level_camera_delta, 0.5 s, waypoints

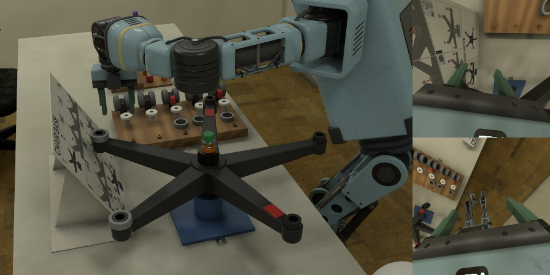R 174 350 1696, 0 100 0, 51 0 86, 110. L -233 639 1207, 1 100 -1, 100 0 8, 61. Base. Camera 803, 0 52 86, 100 0 0

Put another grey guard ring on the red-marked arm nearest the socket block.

R500499500500500500500 L611581647501540500500 B500500500
